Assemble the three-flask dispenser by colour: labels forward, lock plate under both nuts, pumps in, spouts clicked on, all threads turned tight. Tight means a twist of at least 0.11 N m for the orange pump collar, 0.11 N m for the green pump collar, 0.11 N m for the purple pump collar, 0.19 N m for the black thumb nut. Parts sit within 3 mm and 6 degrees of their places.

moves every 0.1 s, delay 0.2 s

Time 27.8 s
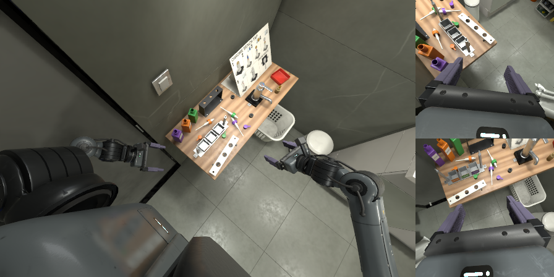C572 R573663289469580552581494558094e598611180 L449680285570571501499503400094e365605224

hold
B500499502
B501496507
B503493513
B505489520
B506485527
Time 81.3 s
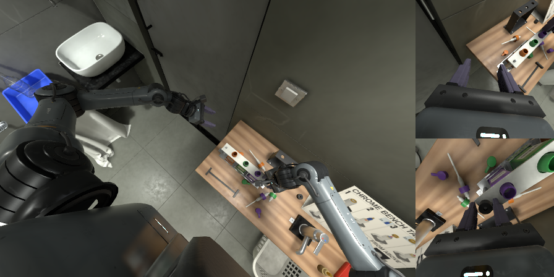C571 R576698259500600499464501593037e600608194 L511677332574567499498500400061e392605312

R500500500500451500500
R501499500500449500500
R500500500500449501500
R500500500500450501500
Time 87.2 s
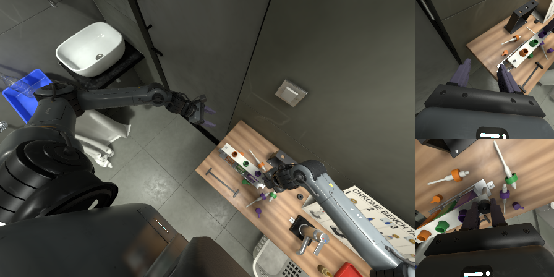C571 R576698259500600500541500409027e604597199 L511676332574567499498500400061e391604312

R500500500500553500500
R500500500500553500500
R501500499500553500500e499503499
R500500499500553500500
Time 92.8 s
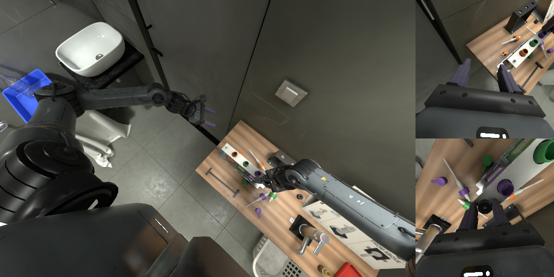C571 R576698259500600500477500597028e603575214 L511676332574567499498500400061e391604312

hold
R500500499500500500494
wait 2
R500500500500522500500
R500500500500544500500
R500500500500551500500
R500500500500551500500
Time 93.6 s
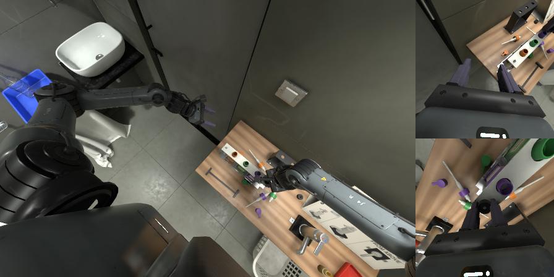C571 R576698259500600500490500600027e604577213 L511676332574567499498500400061e391604312

R500500500500552500500
R500500500500552500500
R500500500500552500500
R500500500500552500500
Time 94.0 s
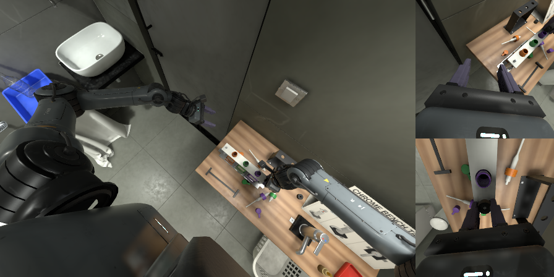C571 R576698259500600500563500578027e605583208 L511676332574567499498500400061e391604312

R500500500500552500500
R500500500500551500500
R500500500500552500500e499510494
R500500500500552500500
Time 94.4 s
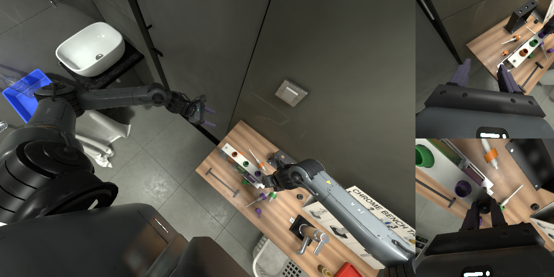C571 R576698259500600500599500510027e605589204 L511676332574567499498500400061e391604312

R500500500500552500500
R500500500500552500500
R500500500500552500500
R500500500500552500500
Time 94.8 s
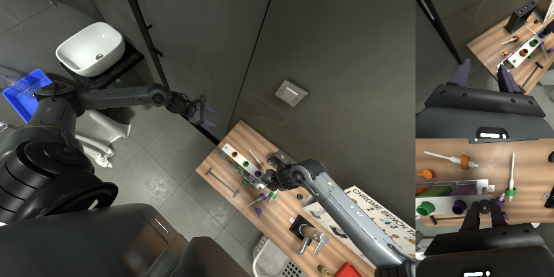C571 R576698259500600500577500437027e605595201 L511676332574567499498500400061e392605312

R500500500500552500500
R501500500500549500500e498508496
R501500500500537500500
R501500500500524500500
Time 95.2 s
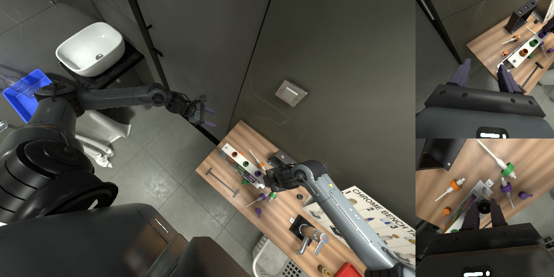C571 R576698259500600500509500400027e603600198 L511676332574567499498500400061e392605312

R501500499500518500500
R501500499500517500500
R501500499500517500500
R500500499499520500500
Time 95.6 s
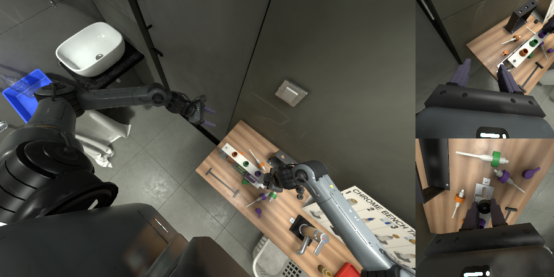C571 R576698259500600500466500406027e603602197 L511676332574567499498500400061e391604312

R500500499499532500500e498503500
R500500499499544500500e500498502
R500500499499550500500
R500500499499551500500e500499501
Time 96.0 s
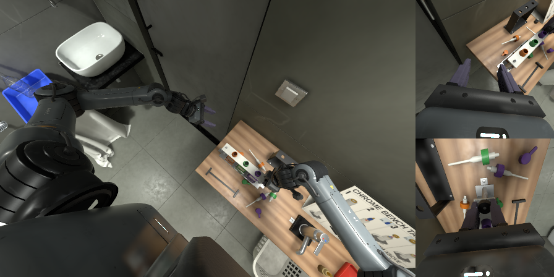C571 R576698259500600500435500424027e602604196 L511676332574567499498500400061e391604312

R500500499499552500500
R500500499499552500500e500499501
R500500499499552500500e501498502
R500500499499552500500
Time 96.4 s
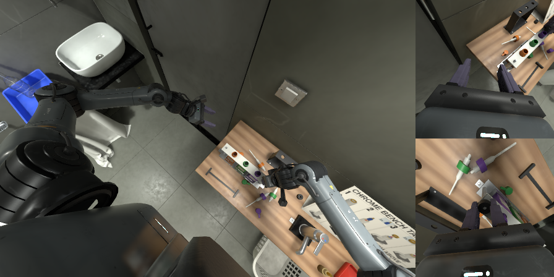C571 R576698259500600500400500491027e602604196 L511677332574567499498500400061e392605312

R500501499500554500500
R500500501501481500500
hold
hold
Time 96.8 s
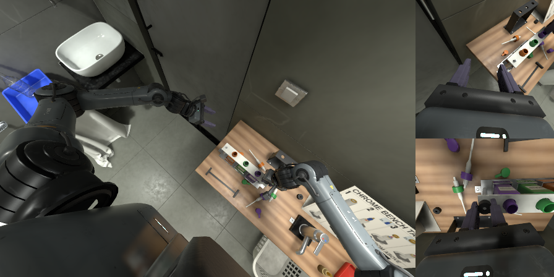C571 R576698259500600500422500562027e601606195 L511676332574567499498500400061e391604312

hold
hold
R500500500500514500500
R500500500500529500500
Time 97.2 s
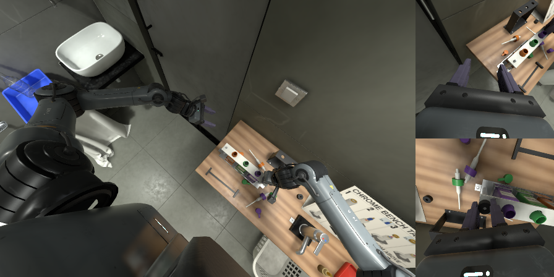C571 R576698259500600500405500531027e602604196 L511676332574567499498500400061e391604312

R500500500500535500500
R500500500500537500500e498504497
R500500501500539500500
R501500501500537500500
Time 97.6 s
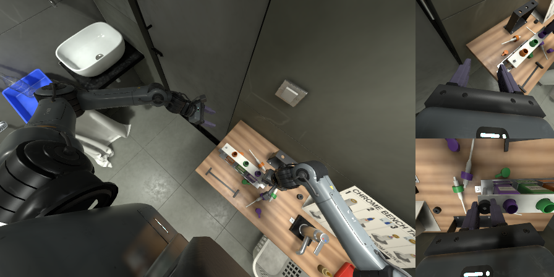C571 R576698259500600500419500558027e601606195 L511676332574567499498500400061e391604312

R501500501500524499500
R500500500500510499504
hold
R500500500500502500504
